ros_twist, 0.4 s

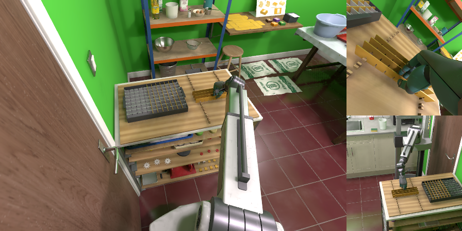R 756 -246 931, 7 0 -100, 100 6 7, 8, tips 15 36 122, 24 59 122, 6 59 122, -8 31 78, -18 33 70. Base. Head -10 50. Camera 30 157 1673, 63 -11 -77, -17 -99 0

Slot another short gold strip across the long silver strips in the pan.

twist: {linear: {x: 0.000, y: 0.000, z: -0.006}, angular: {x: 0.00, y: 0.00, z: 0.00}}
gripper: {position: 0.005}
thumb: {thumb_x: 0.000, thumb_y: 0.008, thumb_z: 0.000}
index: {index_x: 0.000, index_y: -0.006, index_z: -0.001}
middle: {middle_x: 0.000, middle_y: -0.003, middle_z: 0.003}
ring: {ring_x: 0.000, ring_y: 0.000, ring_z: 0.000}
little: {little_x: 0.000, little_y: 0.000, little_z: 0.000}
cmd_vel: {linear: {x: 0.000, y: 0.000}, angular: {z: 0.000}}
head: {pan: 0.00, tilt: 0.00}
